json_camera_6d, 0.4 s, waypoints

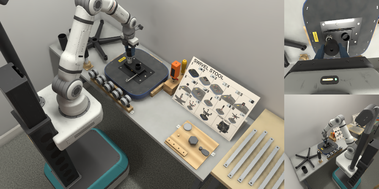R -75 -267 1605, 0 63 78, 70 55 -44, 45. Base. Camera 1965, 0 -62 -79
{"arm": {"position": [-0.075, -0.267, 1.605], "rotation": [0.710, -0.548, 0.442, 0.704, 0.554, -0.444], "gripper": 0.045}, "base": [0.000, 0.000, 0.000]}

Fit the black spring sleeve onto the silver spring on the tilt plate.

{"arm": {"position": [-0.080, -0.254, 1.638], "rotation": [0.710, -0.550, 0.440, 0.705, 0.557, -0.439], "gripper": 0.035}, "base": [0.000, 0.000, 0.000]}
